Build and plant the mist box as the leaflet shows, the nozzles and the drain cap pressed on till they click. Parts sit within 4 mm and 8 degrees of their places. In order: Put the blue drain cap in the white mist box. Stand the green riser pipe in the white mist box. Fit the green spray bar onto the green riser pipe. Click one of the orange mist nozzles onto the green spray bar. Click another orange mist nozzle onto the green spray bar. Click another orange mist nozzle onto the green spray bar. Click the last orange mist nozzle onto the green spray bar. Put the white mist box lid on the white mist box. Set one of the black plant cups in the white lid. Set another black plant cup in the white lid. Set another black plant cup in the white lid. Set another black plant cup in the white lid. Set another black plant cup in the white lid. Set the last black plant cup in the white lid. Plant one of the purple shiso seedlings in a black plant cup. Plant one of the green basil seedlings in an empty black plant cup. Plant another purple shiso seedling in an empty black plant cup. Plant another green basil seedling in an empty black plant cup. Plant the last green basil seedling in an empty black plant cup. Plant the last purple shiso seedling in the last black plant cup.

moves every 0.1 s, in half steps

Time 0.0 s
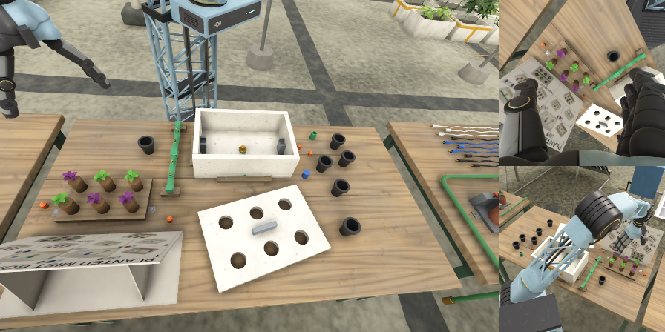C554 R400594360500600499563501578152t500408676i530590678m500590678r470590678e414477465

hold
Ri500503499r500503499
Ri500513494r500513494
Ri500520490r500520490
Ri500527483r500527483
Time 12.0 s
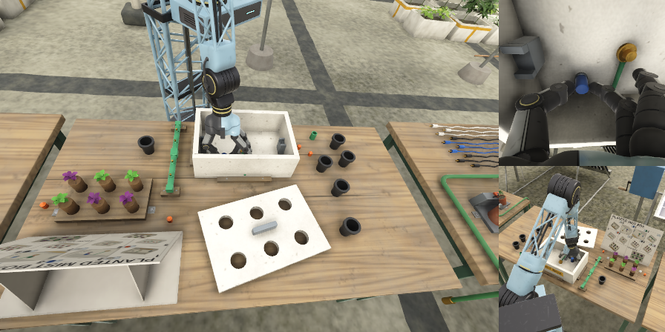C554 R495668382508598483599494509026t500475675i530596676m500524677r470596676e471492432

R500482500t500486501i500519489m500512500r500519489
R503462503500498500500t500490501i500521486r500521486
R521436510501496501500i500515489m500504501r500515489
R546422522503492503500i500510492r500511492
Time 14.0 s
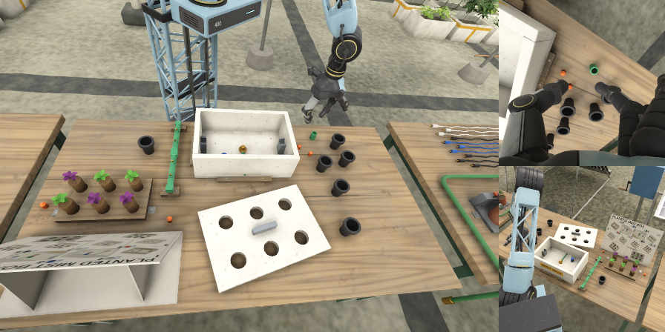C554 R582647423504600501584496554047t500464676i530624657m500534678r470624657e507488446

R559574527504488499500
R531572515501494499500
R508556506
R501534501
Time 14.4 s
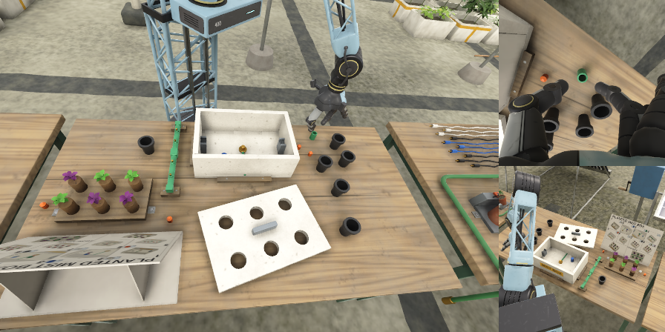C554 R589661426504600503582495557047t500464676i530624657m500534678r470624657e518499441

R499516499
hold
R500500500500498500500
hold
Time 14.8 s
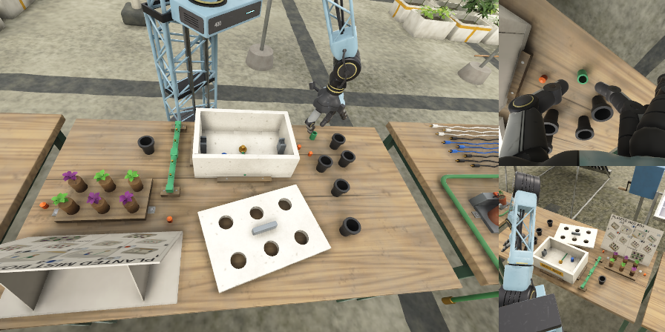C554 R589662426504600503581495558047t500464676i530624657m500534678r470624657e519500441

hold
R503512500t500501500m500498500
R507528502t500505500m500494500
R507544502
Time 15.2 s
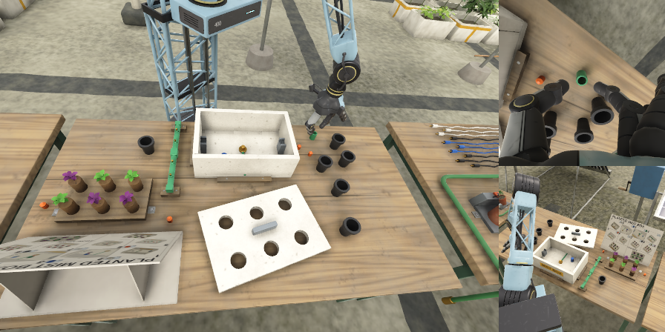C554 R590666426504600503581495558041t500466676i530624657m500531678r470624657e520502440

R503548503t500504500m500494500
R500540500t500504500m500494500
R500526500t500504501m500494500
R500512500t500504501m500494500
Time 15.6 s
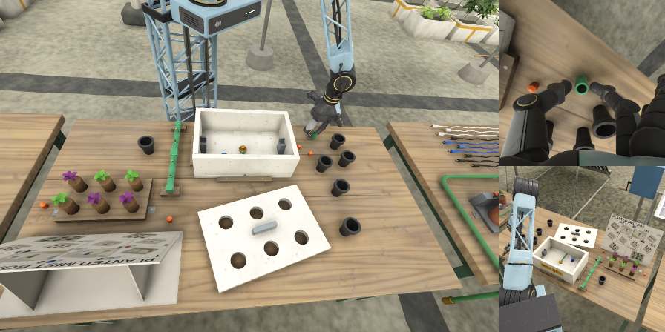C554 R590673426504600503581495558030t500471676i530624657m500524678r470624657e524507438

Rt500505500m500494500
R500500500t500506500m500494500
Rt500506500m500494500
Rt500501499m500498499
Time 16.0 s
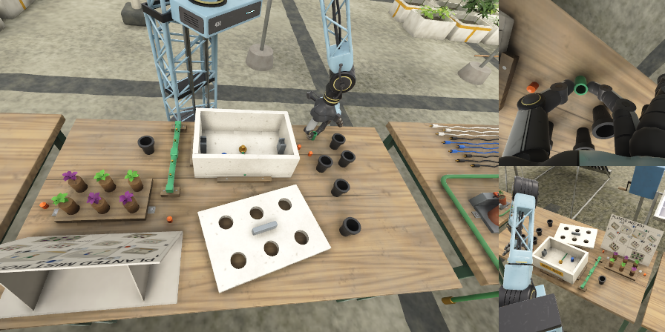C554 R590673426504600503581495558021t500475677i530624657m500519679r470624657e525508438

R500496500t500506497i500497503m500489495r500497503
R499478499500502500500t500512495i500494505m500481491r500493506
R496452498t500516494i500493506m500477489r500493506
R487416495500508500500i500492506m500478491r500492506
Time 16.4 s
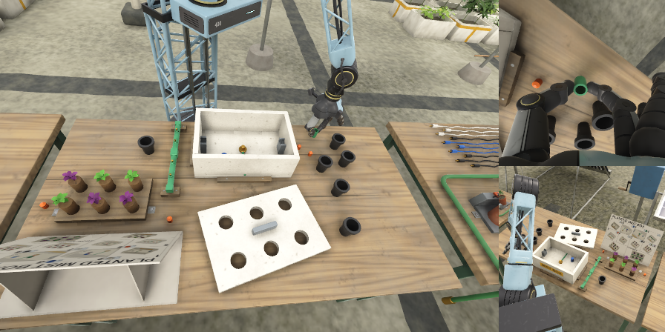C554 R589667426504600503582495557018t500476675i530618662m500517677r470618662e522504439

R473392492500514500500i500492506r500492506
R450384482500520500500i500492506r500492506
R428392474501520501500i500492505r500492505
R407412464501520501500t500514495i500492505r500492505e403434520
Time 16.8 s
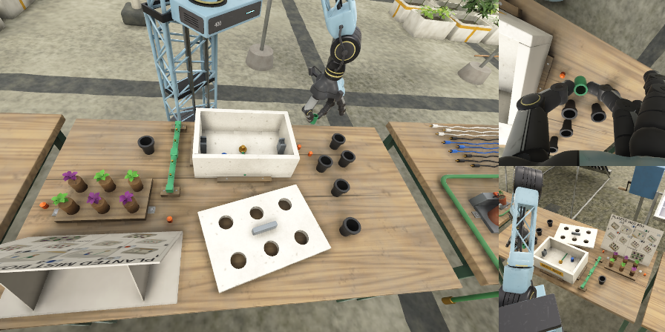C554 R578644422505600502589495546018t500476675i530608669m500517677r470608670e508488446

R395430459501520501500i500492505r500492505e402444516
R384448456501522501500i500492505r500492505
R381462456501520501500i500492504
R378480453501520501500
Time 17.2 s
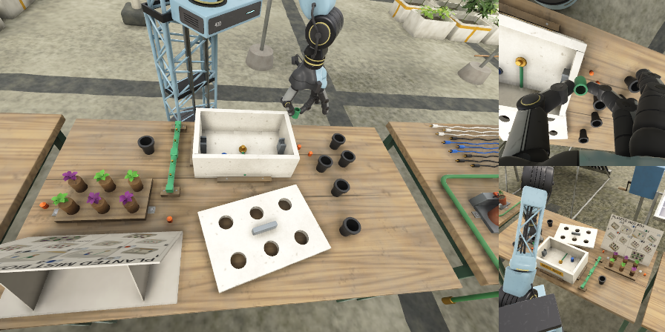C554 R555634413505600501594495533018t500476675i530599675m500517677r470600675e490477450

R375492453501520501500
R375508453500522500500i500497501
R378522453500520500500
R381536456500520500500
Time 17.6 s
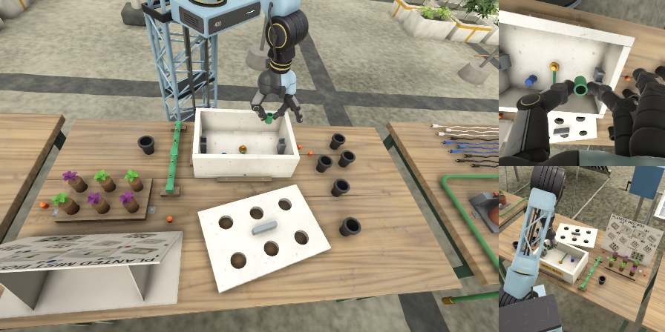C554 R529637403505600501598495519018t500476675i530595676m500517677r470599675e476475450

R386546456501520501500
R410556467501514501500
R438562479499508501500
R471552489499504501500
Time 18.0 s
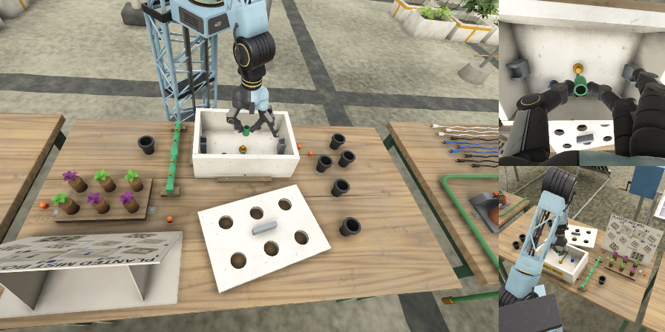C554 R512648397505600501599495510018t500476675i530595676m500517677r470599675e468480443

R490536498
R500518500
hold
hold
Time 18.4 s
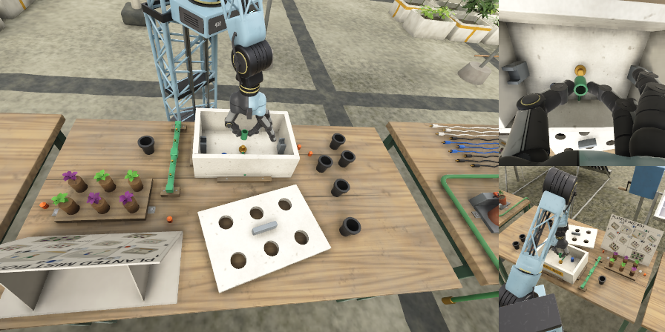C554 R512652397505600501599495509018t500476675i530595676m500517677r470599675e469483440

hold
R500514500
R501530501
R504544502497500500500
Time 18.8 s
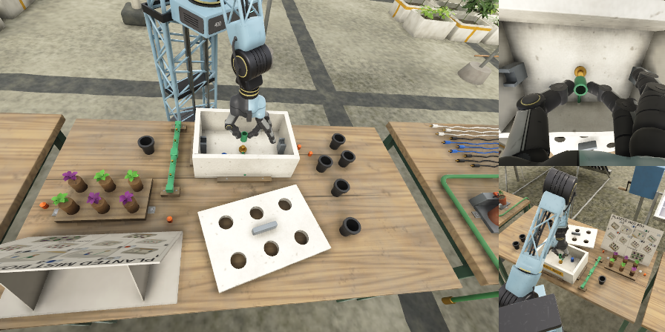C554 R512655397505600501599495509018t500476675i530595676m500517677r470599675e471484439

R504546502
R504538502
R500530500
R499524499
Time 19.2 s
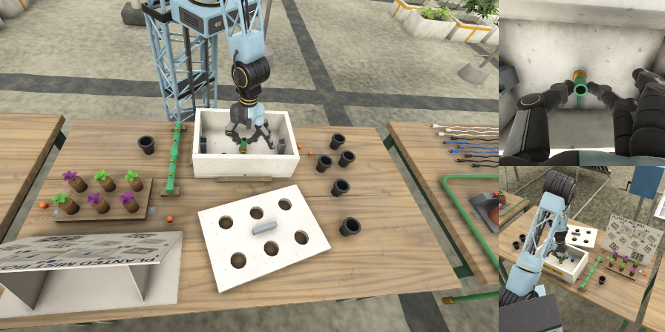C554 R513663397505600500599495509018t500476675i530595676m500517677r470599675e475489434

R500522500
R501520501
R500516500
R500508500
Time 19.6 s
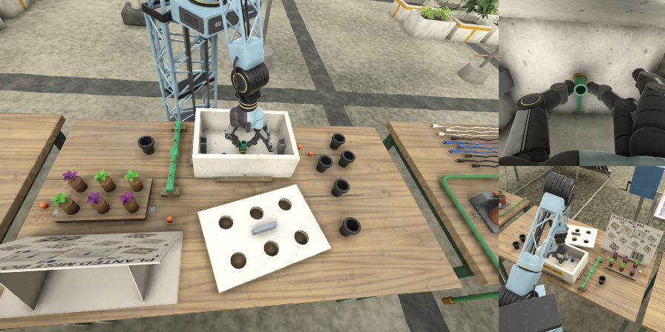C554 R513667397505600499599495509018t500476675i530595676m500517677r470599675e477492432

hold
hold
Rt500511497m500483494
Rt500496504i500499501m500502502r500498501
Rt500462509i500497502m500532508r500495502
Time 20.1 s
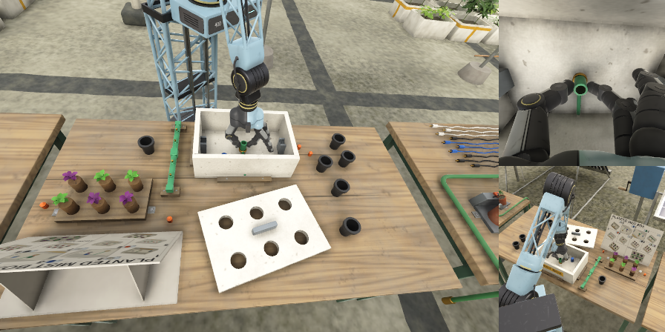C554 R513667397505600499599495509024t500473678i530594676m500520679r470598676e477492432

Rt500444504i500496502m500555506r500493503
Rt500446498m500553500r500494502
Rt500462492m500532496r500496501
Rt500479493m500523493
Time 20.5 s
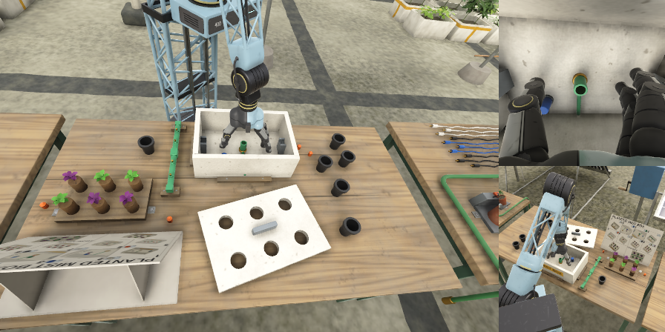C554 R513667397505600499599495509138t500415679i530591678m500577683r470591678e477492432

Rt500490496m500516495
Rt500494498
R500490500t500500499i500496500m500500499r500497500
R499472501t500506499i500492500m500493499r500493500
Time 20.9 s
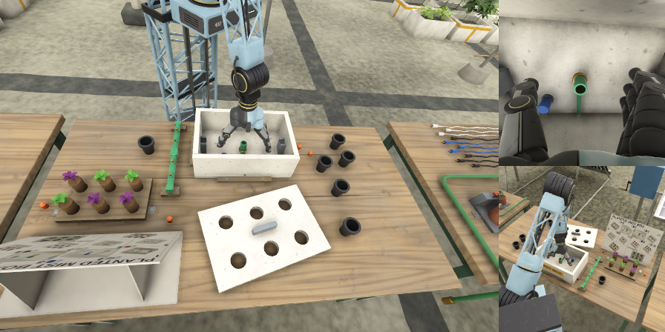C554 R513666397505600499599495509152t500410677i530588678m500587679r470588678e477492432

R494442500t500509500i500491500m500490500r500491500
R490408498t500510499i500491499m500490499r500490499
R479388495t500509500i500490500m500490500r500490500
R468382492t500508500i500490500m500490500r500490500
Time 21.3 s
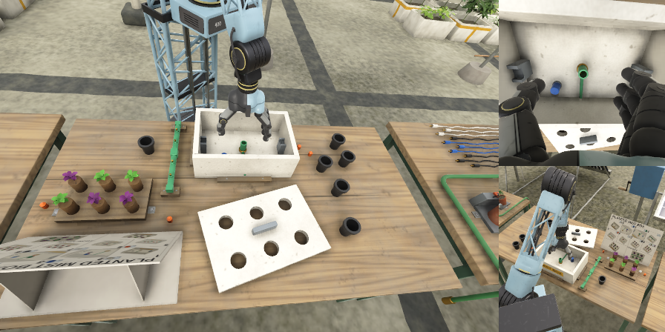C554 R510647397505600499599495509128t500422677i530575678m500573678r470575678e469481442

R449390487t500507499i500490500m500490500r500490500
R430402484503500500500t500506499i500489500m500489500r500489500
R411420482t500507499i500489500m500489500r500489500
R396440478t500508500i500489500m500489500r500489500e425476544
